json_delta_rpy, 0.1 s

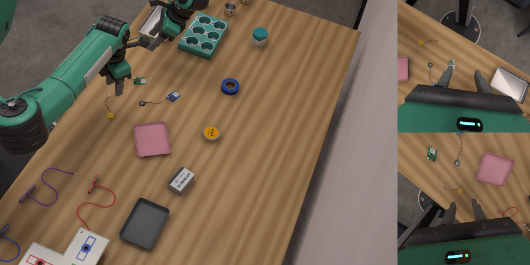R 511 -38 952, 0 0 -100, 75 -66 0, 39. L 562 178 949, -52 -9 -85, -19 98 1, 54. Camera 867 -994 2127, -6 59 -80, 97 22 9

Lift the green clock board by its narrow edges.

{"right": {"position": {"x": -10.4, "y": 13.0, "z": -16.2}, "rotation": {"roll": -0.3, "pitch": 0.1, "yaw": 4.1}, "grip": 0.27}, "left": {"position": {"x": -3.4, "y": -10.6, "z": -15.9}, "rotation": {"roll": -0.4, "pitch": 2.4, "yaw": 1.0}, "grip": 0.41}}
